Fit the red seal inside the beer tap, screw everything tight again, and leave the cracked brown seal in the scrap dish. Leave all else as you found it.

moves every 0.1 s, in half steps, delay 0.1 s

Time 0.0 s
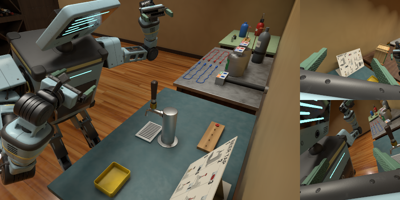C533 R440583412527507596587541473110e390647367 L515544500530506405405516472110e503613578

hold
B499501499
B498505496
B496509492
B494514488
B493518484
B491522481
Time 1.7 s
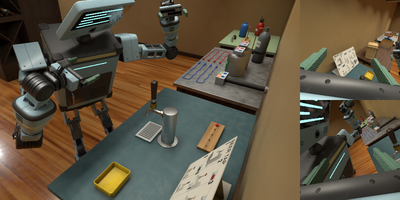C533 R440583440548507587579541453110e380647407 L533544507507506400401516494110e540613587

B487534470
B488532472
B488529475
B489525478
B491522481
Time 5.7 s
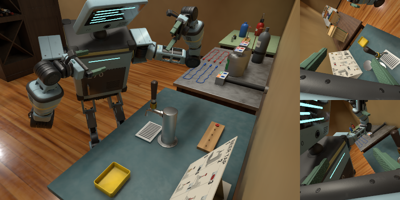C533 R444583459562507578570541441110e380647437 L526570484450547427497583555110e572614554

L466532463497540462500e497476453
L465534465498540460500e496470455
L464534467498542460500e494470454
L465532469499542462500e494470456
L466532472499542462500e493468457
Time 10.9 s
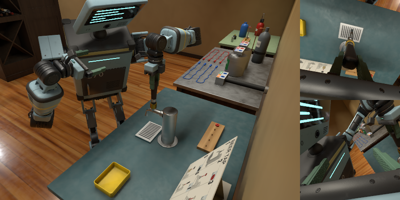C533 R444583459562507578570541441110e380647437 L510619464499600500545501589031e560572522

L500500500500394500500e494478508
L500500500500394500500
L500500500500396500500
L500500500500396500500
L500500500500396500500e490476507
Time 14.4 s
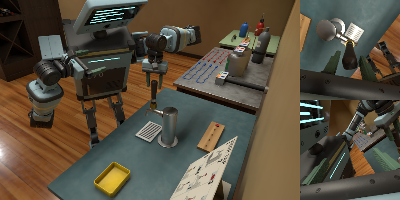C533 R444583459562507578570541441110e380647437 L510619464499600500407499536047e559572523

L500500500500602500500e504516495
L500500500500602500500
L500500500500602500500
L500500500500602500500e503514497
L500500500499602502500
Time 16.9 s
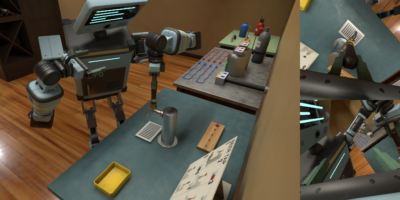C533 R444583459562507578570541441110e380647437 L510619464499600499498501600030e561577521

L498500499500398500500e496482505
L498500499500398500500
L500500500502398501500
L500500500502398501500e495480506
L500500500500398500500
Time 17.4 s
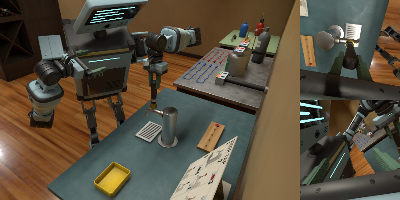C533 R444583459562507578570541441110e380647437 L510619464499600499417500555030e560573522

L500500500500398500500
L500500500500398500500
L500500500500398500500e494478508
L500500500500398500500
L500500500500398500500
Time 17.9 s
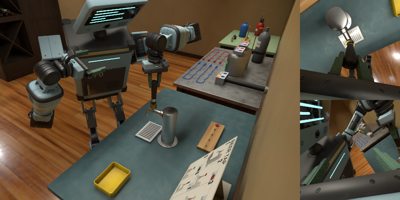C533 R444583459562507578570541441110e380647437 L510618464499600499407499463030e558568524

L500500500500398500500
L500500500500398500500e490476507
L500500500500398500500e494486504
L500500500500398500500
L500500500502398501500
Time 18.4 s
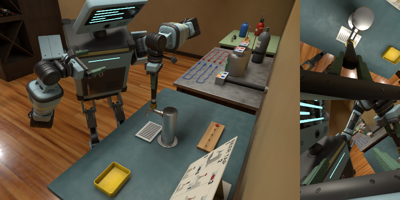C533 R444583459562507578570541441110e380647437 L510618464499600499478499402030e557563526

L500500500500406500516
L500500500500440500500
L500500500502486501500
L500500500502542501500
L500500500500586500500
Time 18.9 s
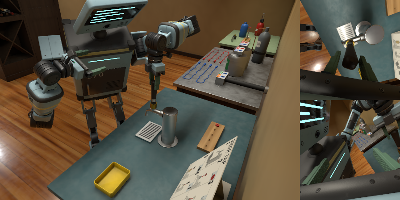C533 R444583459562507578570541441110e380647437 L510618464499600500536500407046e556561526

L500500500500606500500
L500502500500610500500
L500500500500610500500e507518494
L500500500500610500500
L500500500499608502500
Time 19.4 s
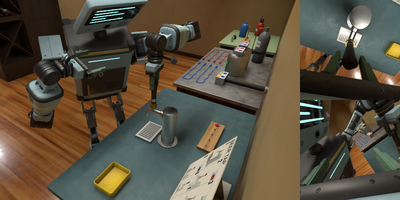C533 R444583459562507578570541441110e380647437 L510619464499600500450499413046e558567524

L500502500499608502500
L501500498500608500500e504514495
L500500500500608500500
L500500500500608500500
L500500500500610500500
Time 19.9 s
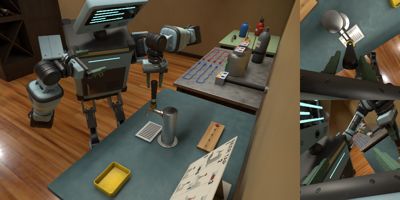C533 R444583459562507578570541441110e380647437 L510618464499600500400499498046e560572522

L500500500500610500500e502514495
L500500500500610500500
L500500500499608502500
L500502500499608502500e503514497
L502500501500608500500
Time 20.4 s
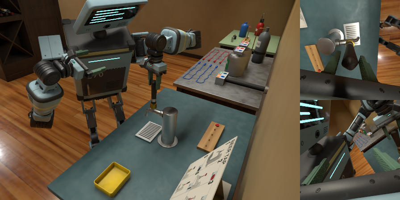C533 R444583459562507578570541441110e380647437 L509618464499600500447500585046e560577520

L500500500500610500500
L498502499500610500500
L500500500500610500500e502512496
L500500500500608500500
L500498500500608500500
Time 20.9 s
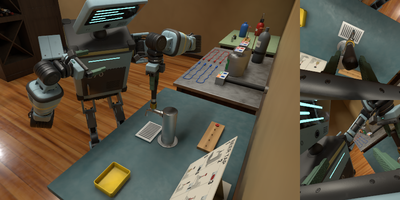C533 R444583459562507578570541441110e380647437 L510619464499600500546501589046e561581519

L500500500500610500500e501516494
L500500500500602500471
L500500500500564500500e500500500
L500500500500524500500
L500500500500506500500
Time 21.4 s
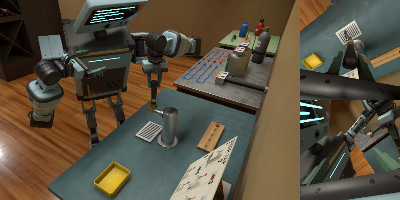C533 R444583459562507578570541441110e380647437 L510618464499600500598501520031e561584518

hold
hold
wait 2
L500500500500454500500e501488507
L500500500500408500500
L500500500500392500500
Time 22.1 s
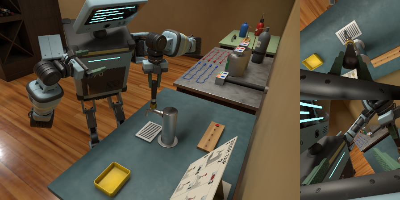C533 R444583459562507578570541441110e380647437 L510618464499600500595501531030e561583518

L500500500500392500500e498482505
L500500500500392500500
L500500500500390500500
L500500500500390500500e498484505
L500500500500390500500
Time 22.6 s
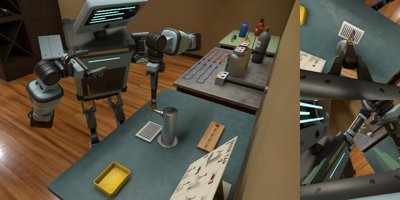C533 R444583459562507578570541441110e380647437 L510618464499600499523501597030e561579520

L500500500500392500500e497480507
L500500500500390500500
L500500500500390500500
L500500500500392500500e494480504
L500500500502392501500
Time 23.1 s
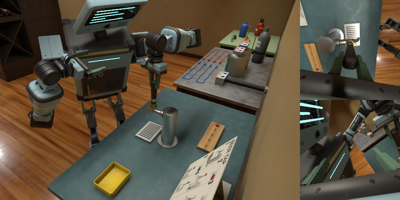C533 R444583459562507578570541441110e380647437 L510618464499600499428500569030e560574522

L500500500502390501500
L500500500502390501500e493478506
L500500500500390500500
L500500500500392500500
L500500500502392501500
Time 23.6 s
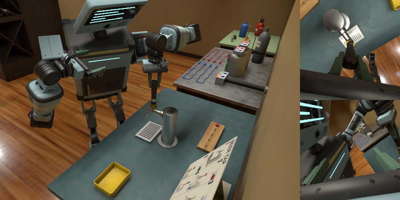C533 R444583459562507578570541441110e380647437 L510618464499600499404499474030e559569524

L500500500502390501500e490476507
L500500500500390500500
L500500500500390500500
L500500500501390498500
L500500500501392498500e489474506
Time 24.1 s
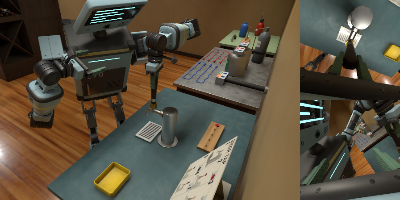C533 R444583459562507578570541441110e380647437 L510618464499600499474499404030e557563526

L500500500500400500516
L500500500500436500500
L500500500502484501500
L500500500500540500500
L500500500500584500500e514532489
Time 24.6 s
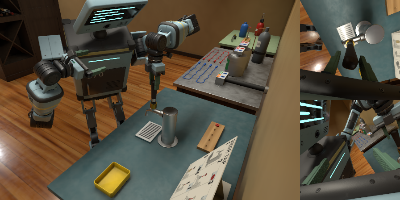C533 R444583459562507578570541441110e380647437 L510618464499600499540500408046e555559527

L500500500500604500500
L503500499500608500500
L500500500500608500500
L500500500500608500500
L500500500500606500500
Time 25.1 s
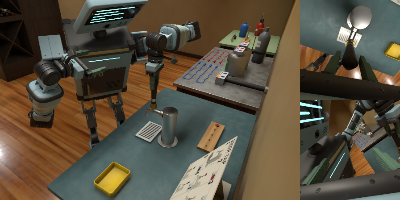C533 R444583459562507578570541441110e380647437 L510618464499600500451499413046e558567524

L500500500500606500500e503510497
L500500500500606500500e502502501
L500500500500608500500
L500502500500608500500
L500502500499606502500e505516498
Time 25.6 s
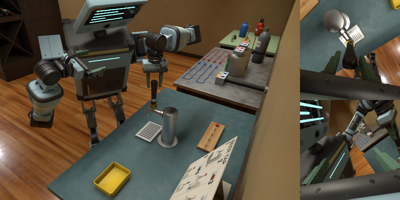C533 R444583459562507578570541441110e380647437 L510618464499600500400499495046e559571522

L500500500499606502500
L500498500500608500500
L500500500500606500500e502514495
L500500500500606500500
L500500500500606500500
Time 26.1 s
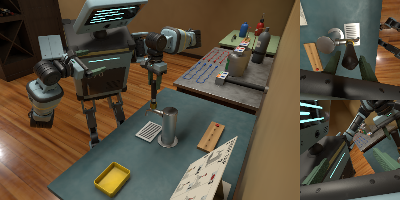C533 R444583459562507578570541441110e380647437 L510618464499600500443500582046e560576521

L500500500500608500500e502516495
L500500500500608500500
L500500500500608500500
L500502500500606500500e502512496
L500500500500606500500
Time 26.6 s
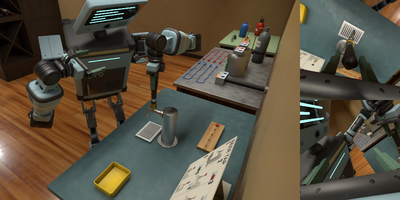C533 R444583459562507578570541441110e380647437 L510618464499600500540501592046e561581519

L500500500500606500500
L500500500500600500471e499512493
L500500500500564500500
L500500500500524500500e499494502
L500502500500506500500
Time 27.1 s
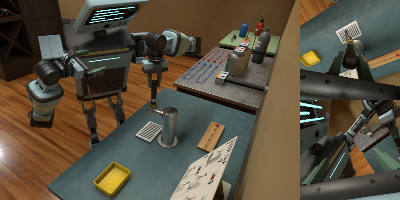C533 R444583459562507578570541441110e380647437 L510618464499600499596501526030e561583518

hold
hold
hold
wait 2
L500502500500456500500
L500502500500412500500e499484506
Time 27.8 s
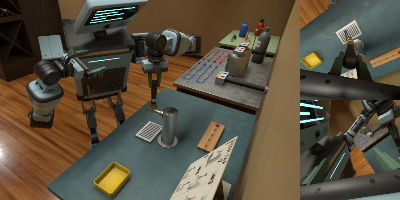C533 R444583459562507578570541441110e380647437 L510618464499600499596501529030e561583518

L500502500500396500500
L500502500500396500500
L500502500502396501500e498484505
L500502500502398501500
L500502500500398500500
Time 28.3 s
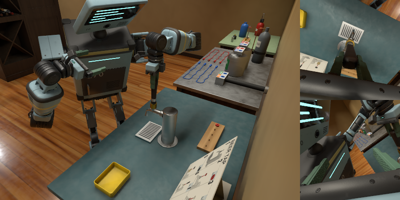C533 R444583459562507578570541441110e380647437 L510618464499600500530501595030e561578520

L500502500500398500500e497480507
L500502500500398500500
L500502500500396500500
L500502500500396500500
L500502500500396500500e494480504
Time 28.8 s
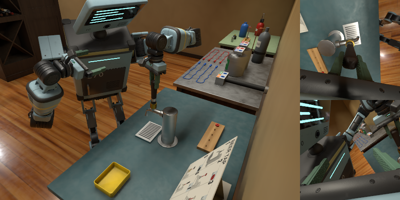C533 R444583459562507578570541441110e380647437 L510618464499600499438500579030e560574522

L500502500502396501500
L500502500502398501500
L500502500503398499500
L500502500500396500500e493480506
L500502500500396500500
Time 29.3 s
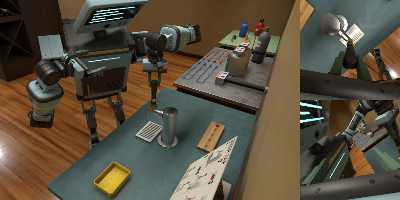C533 R444583459562507578570541441110e380647437 L510618464499600500400499493030e559570523

L500502500500398500500
L500502500502398501500e491478505
L500502500502398501500
L500502500500396500500
L500500500501404498500
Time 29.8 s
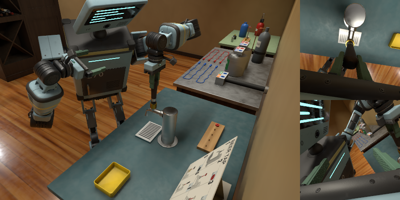C533 R444583459562507578570541441110e380647437 L510618464499600499450499413030e557564525

L500496500500440500500
L500490500500480500500
hold
hold
hold
